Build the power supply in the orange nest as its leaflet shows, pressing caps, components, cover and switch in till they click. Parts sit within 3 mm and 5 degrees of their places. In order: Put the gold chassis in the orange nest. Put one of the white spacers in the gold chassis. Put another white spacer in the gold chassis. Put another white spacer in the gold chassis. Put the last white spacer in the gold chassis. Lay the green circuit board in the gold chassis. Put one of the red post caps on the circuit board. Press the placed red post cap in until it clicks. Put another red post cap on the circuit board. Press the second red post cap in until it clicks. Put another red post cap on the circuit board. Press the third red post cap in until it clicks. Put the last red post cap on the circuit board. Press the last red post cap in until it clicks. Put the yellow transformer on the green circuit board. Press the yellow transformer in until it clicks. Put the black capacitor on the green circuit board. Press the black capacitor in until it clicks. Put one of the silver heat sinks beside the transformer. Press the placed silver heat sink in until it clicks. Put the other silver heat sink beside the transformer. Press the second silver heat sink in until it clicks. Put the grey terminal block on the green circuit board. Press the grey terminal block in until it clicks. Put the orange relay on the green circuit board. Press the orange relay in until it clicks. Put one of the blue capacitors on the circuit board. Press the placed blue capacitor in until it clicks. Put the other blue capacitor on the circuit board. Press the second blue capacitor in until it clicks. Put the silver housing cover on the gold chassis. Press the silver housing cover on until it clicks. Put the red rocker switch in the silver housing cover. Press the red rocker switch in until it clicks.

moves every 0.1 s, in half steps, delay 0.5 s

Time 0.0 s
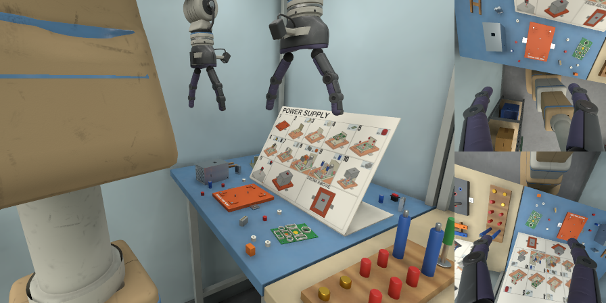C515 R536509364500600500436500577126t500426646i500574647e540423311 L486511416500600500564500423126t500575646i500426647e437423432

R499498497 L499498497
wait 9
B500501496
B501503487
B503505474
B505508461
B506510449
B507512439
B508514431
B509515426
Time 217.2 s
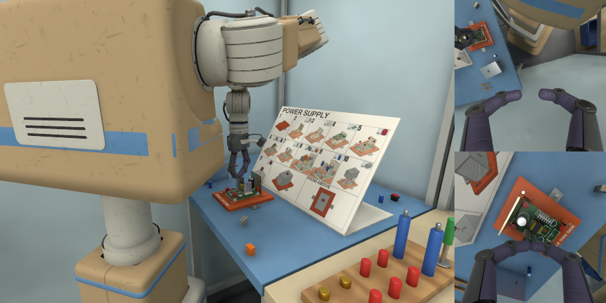C515 R509571427500600500445500416000t500493630i500505631e551470411 L431492441500600500402500479025t500521630i500480630e377426436

R502526494t500524482i500465468
hold
hold
R500504496t500523483i500466469
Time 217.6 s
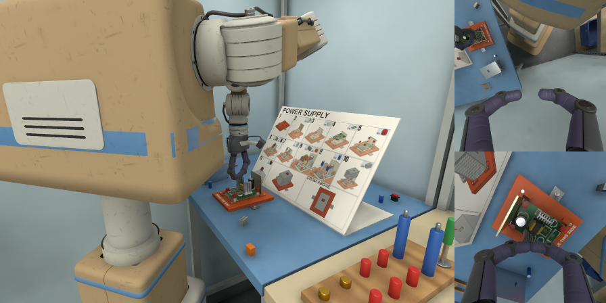C515 R509572427500600500446500416000t500493627i500505628e551472412 L431492441500600500402500479025t500521630i500480630e377426436

R499484497t500517489i500473480
R492472499t500503497i500492494
R482462497t500494501i500506501
R474468495501500498500t500485501i500516501
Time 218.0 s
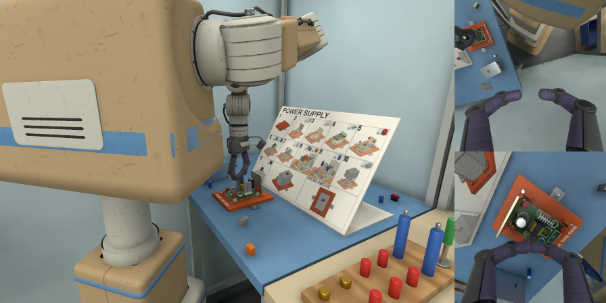C515 R509573427500600500446500416000t500494626i500505627e551472412 L431492441500600500402500479025t500521630i500480630e377426436

R471478497t500487502
R482488497
R493494497
R499498497
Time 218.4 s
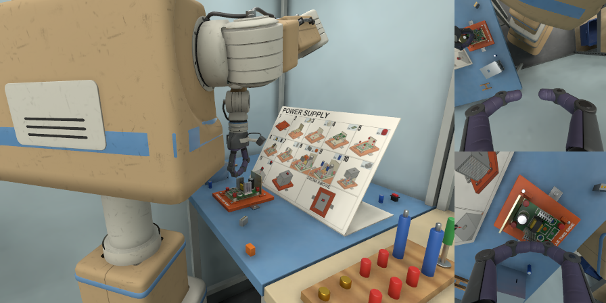C515 R508568427500600500446500416000t500492628i500505629e550469412 L431492441500600500402500479025t500521630i500480630e377426436

hold
hold
hold
Rt500498502i500502503
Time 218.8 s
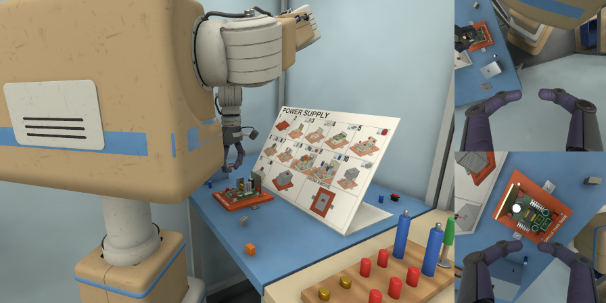C515 R504565427501600500445500416023t500480630i500519630e547467413 L431492441500600500402500479025t500521630i500480630e377426436

Rt500487511i500513511
Rt500469517i500533518
Rt500458514i500542514
Rt500461505i500538506
Rt500474499i500526499
Ri500514498
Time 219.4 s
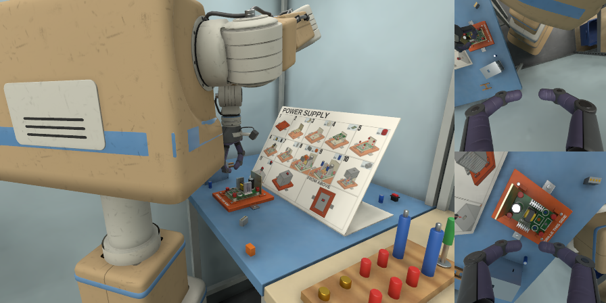C515 R504565427501600500445500416030t500476634i500523634e547467413 L431492441500600500402500479025t500521630i500480630e377426436

hold
hold
hold
R501482498500516500500t500512500i500488500
